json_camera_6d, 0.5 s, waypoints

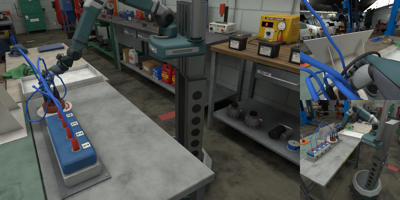R -522 -50 1110, -14 96 -26, -94 -5 33, 2, tips 17 33 125, 16 57 125, 7 44 65. Base. Camera 1414, -5 -89 -45
{"arm": {"position": [-0.522, -0.050, 1.110], "rotation": [-0.300, -0.290, -0.909, -0.943, -0.055, 0.328], "gripper": 0.002, "thumb": [0.017, 0.033, 0.125], "index": [0.016, 0.057, 0.125], "middle": [0.007, 0.044, 0.065]}, "base": [0.000, 0.000, 0.000]}

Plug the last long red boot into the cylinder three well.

{"arm": {"position": [-0.520, -0.036, 1.118], "rotation": [-0.306, -0.280, -0.910, -0.942, -0.048, 0.332], "gripper": 0.000, "thumb": [0.021, 0.075, 0.103], "index": [0.024, 0.020, 0.103], "middle": [0.007, 0.044, 0.063]}, "base": [0.000, 0.000, 0.000]}
